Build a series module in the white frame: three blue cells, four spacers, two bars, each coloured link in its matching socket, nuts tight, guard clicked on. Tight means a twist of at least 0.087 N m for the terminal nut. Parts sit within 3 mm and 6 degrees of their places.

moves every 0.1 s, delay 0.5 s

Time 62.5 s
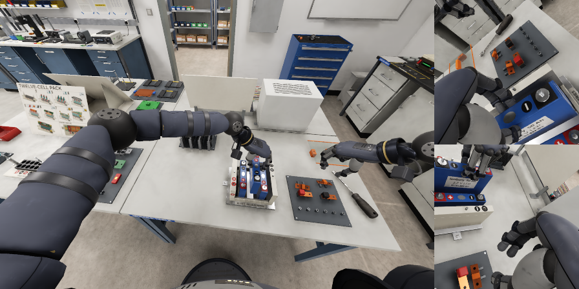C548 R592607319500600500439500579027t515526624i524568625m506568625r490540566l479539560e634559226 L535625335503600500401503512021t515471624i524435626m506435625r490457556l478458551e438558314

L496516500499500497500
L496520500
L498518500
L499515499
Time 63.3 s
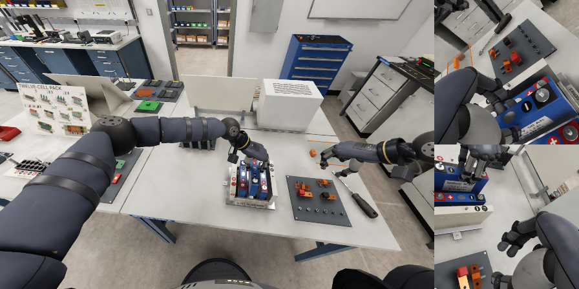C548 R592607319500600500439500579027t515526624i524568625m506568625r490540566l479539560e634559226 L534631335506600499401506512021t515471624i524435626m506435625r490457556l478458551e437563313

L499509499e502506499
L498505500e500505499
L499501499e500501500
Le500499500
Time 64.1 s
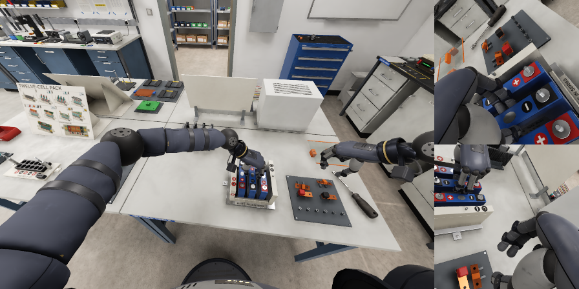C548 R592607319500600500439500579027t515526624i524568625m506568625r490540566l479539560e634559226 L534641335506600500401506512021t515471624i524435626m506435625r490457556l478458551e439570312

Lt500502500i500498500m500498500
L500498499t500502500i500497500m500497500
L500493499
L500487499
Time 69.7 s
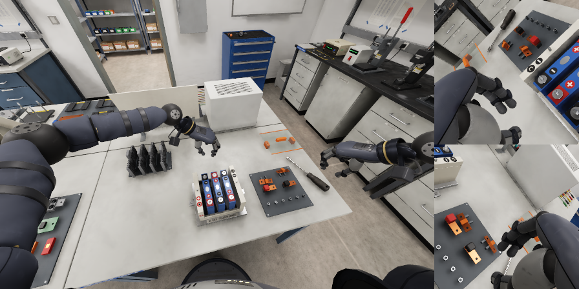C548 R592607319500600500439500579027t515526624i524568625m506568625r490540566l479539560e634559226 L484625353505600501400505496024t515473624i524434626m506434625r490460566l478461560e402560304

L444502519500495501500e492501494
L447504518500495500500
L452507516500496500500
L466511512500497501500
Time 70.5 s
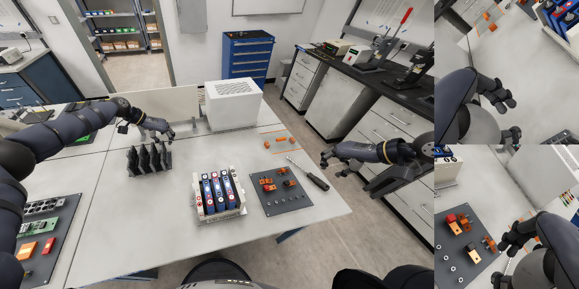C548 R592607319500600500439500579027t515526624i524568625m506568625r490540566l479539560e634559227 L435627370504600501402504480024t515473624i524434626m506434625r490460566l478461560e388562295

hold
L500509500
L501519501500499500500
L502520501
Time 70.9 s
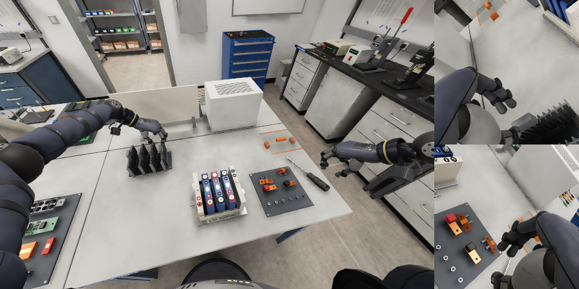C548 R592607319500600500439500579027t515526624i524568625m506568625r490540566l479539560e634559226 L427631372504600501403504478024t515473624i524434626m506434625r490460566l478461560e389566295

L501515501
L500509500
L500503499
hold
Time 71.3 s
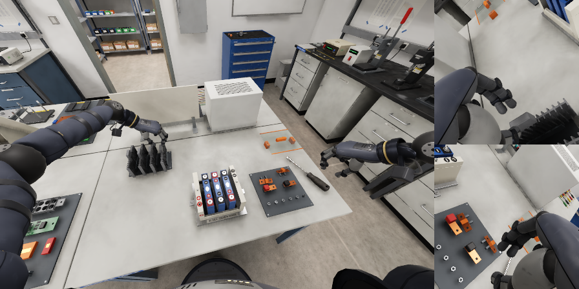C548 R592607319500600500439500579027t515526624i524568625m506568625r490540566l479539560e634559227 L428634373503600501403503478024t515473624i524434626m506434625r490460566l478461560e390566295

hold
Lt500496500i500506500m500504500
Lm500505500
Lt500496500i500507499m500505500
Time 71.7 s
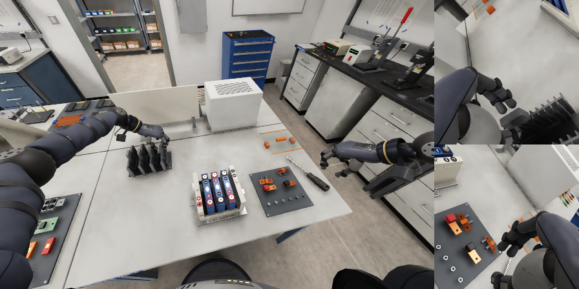C548 R592607319500600500439500579027t515526624i524568625m506568625r490540566l479539560e634559226 L428639373503600501403503477024t515473624i524434626m506434625r490460566l478461560e392570296

Lt500496500i500507499m500505500
Lt500496500i500506500m500505500
Lt500496500i500505500m500505500
Lt500501500i499499500m500505500
Lm500503500
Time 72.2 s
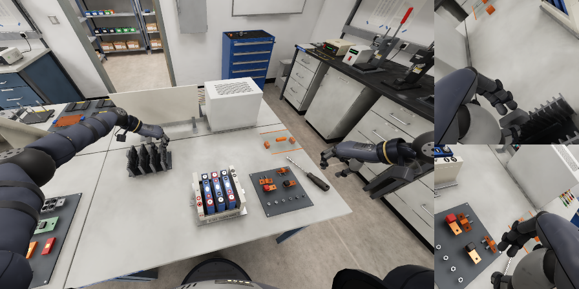C548 R592607319500600500439500579027t515526624i524568625m506568625r490540566l479539560e634559226 L428639373503600501403503477017t515470624i524438626m506437625r490460566l478461560e392570296

Lt501491497i499505498m500502498r500500499l501500499
Lt502483495i499509497m500504497r500500497l501500497
L500499500t502480494i498511497m500507496
L500490500r500500497l501500497e497491500
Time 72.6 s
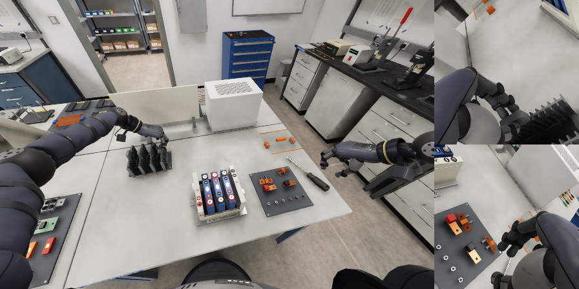C548 R592607319500600500439500579027t515526624i524568625m506568625r490540566l479539560e634559227 L428639373503600501403503477009t515468625i524444626m506443626r490460566l478461560e392570296

L500480500r500500497l501500497
L500475499r500500497
L505475496r500500497l500500498
L517475490m499508496r500500497l500500498
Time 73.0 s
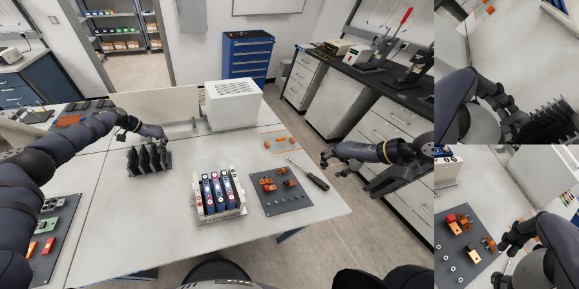C548 R592607319500600500439500579027t515526624i524568625m506568625r490540566l479539560e634559226 L428639373503600501403503477008t515467624i524444625m506444625r490460565l479461559e392570296

L530476483
L541476477r500499498l500499498e489482493
L548476473e493480497
L550478472
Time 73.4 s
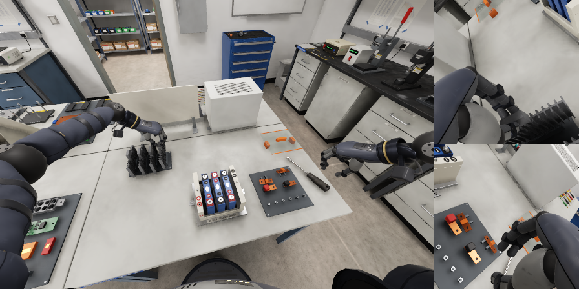C548 R592607319500600500439500579027t515526624i524568625m506568625r490540566l479539560e634559226 L428632373503600501403503477007t515466624i523445626m507444625r490460561l480461555e389566295

L550479472i498510496r499499499l500499499
L546481474
L542485477e507487507
L533490482r500499499l500499499e508489507
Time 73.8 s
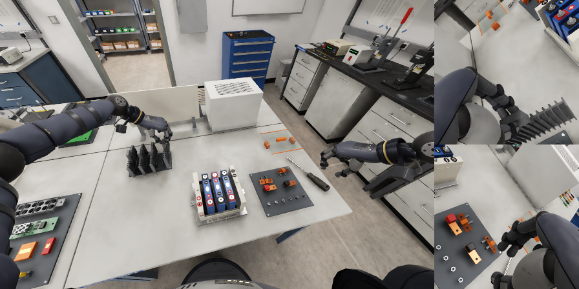C548 R592607319500600500439500579027t515526624i524568625m506568625r490540566l479539560e634559226 L440622366503600501403503477007t515466624i523445626m507444625r491460558l479461553e385559292

L525494486e506491505
L524496486
L526496486
L524497487
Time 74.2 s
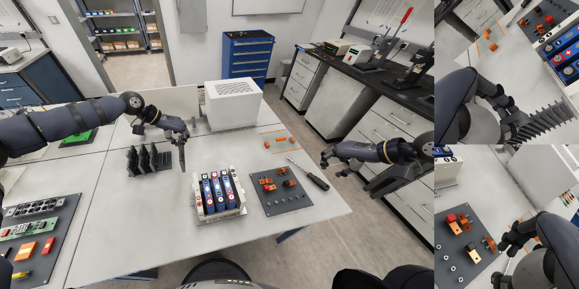C548 R592607319500600500439500579027t515526624i524568625m506568625r490540566l479539560e634559227 L461612354503600501403503477007t514466624i523445626m507444625r490459557l479459551e384552292

L521498488
L522500487
L525500485e514490509
L526500485
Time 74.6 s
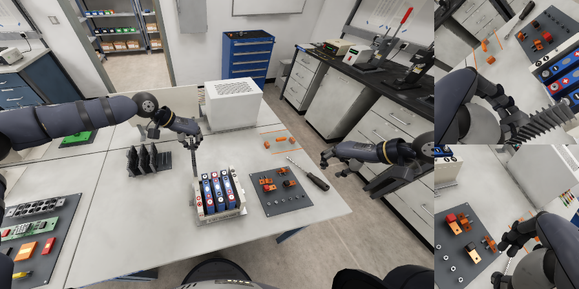C548 R592607319500600500439500579027t515526624i524568625m506568625r490540566l479539560e634559226 L474609346503600501403503477007t514466624i523445626m507444625r490458556l478458551e387548295

L525499486
L527499485t504483494i498510496r500499499
L529500483
L527500485
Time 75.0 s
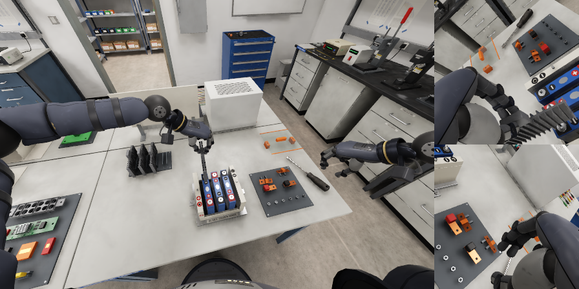C548 R592607319500600500439500579027t515526624i524568625m506568625r490540566l479539560e634559226 L485609341503600501403503477007t514466624i523445626m507444625r490458556l478458551e392546298

L524499487
L522499488e520493508
L521501488e518492507
L516506491
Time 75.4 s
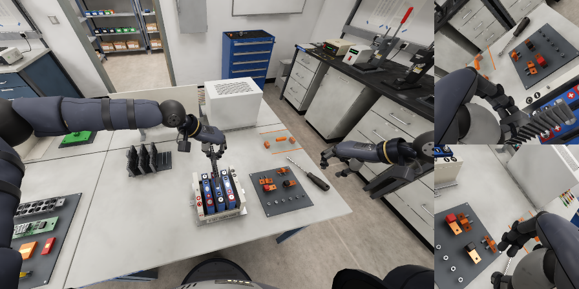C548 R592607319500600500439500579027t515526624i524568625m506568625r490540566l479539560e634559226 L496608334503600501403503477007t515466624i523445626m507444625r490458556l478458551e399542303

L510510494
L505507497
hold
hold
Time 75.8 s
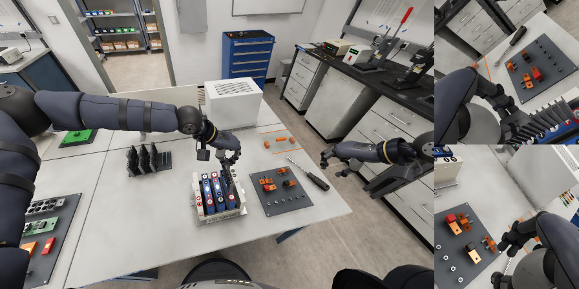C548 R592607319500600500439500579027t515526624i524568625m506568625r490540566l479539560e634559226 L508608328503600501403503477007t515466624i523445626m507444625r490457556l478458550e407540307

hold
hold
L500502500499499500500
L499504501497498499500t503483494i498511496m499507497
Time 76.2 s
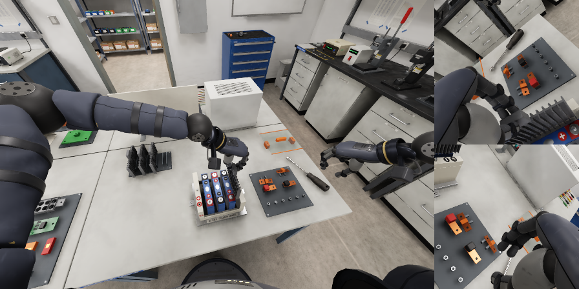C548 R592607319500600500439500579027t515526624i524568625m506568625r490540566l479539560e634559226 L513612325503600501403503477007t515466624i523445626m507444625r490457556l478458550e412540309

L499504501497498499500
L500504501
L500504500
L500504499
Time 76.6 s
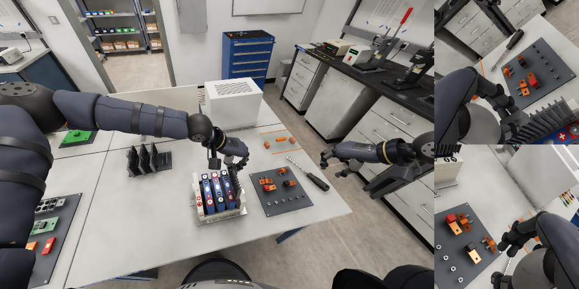C548 R592607319500600500439500579027t515526624i524568625m506568625r490540566l479539560e634559227 L513612325504600500403504477007t515466624i523445626m507444625r490457556l478458550e412540309

L500504499
L500504499
hold
hold
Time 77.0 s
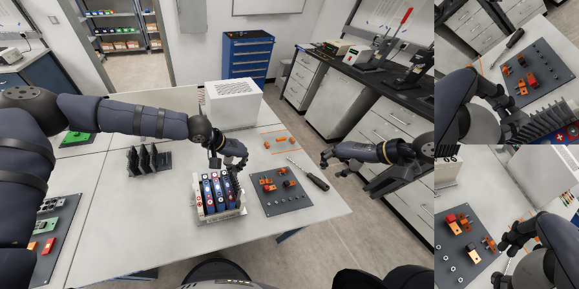C548 R592607319500600500439500579027t515526624i524568625m506568625r490540566l479539560e634559226 L513614325504600497403504475007t515466624i524445626m506444625r490457556l478458550e412542309

L499511499
L500522499
L499533498e505517503
L500532501e506518503
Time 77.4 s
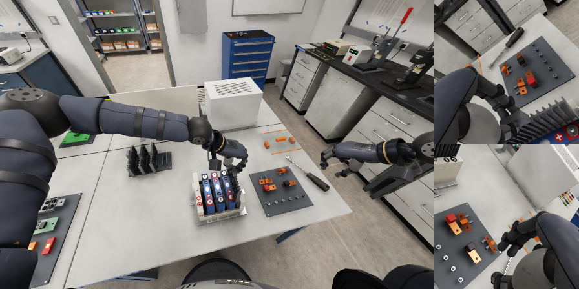C548 R592607319500600500439500579027t515526624i524568625m506568625r490540566l479539560e634559226 L513615325505600498403504475007t515466624i524445626m506444625r490457556l478458550e412543309

L499529501e505516502
L499525500
L500518499
L500511499
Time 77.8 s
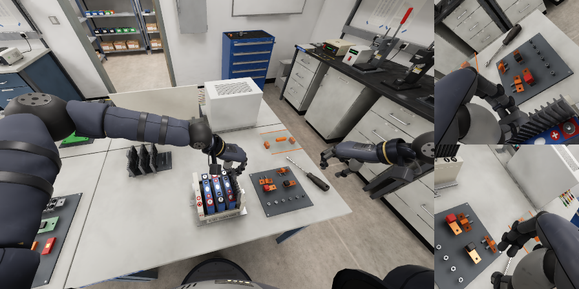C548 R592607319500600500439500579027t515526624i524568625m506568625r490540566l479539560e634559227 L513622325504600497403504475007t515466624i524445626m506444625r490457556l478458550e413546310

hold
L499501500
L500500500
hold
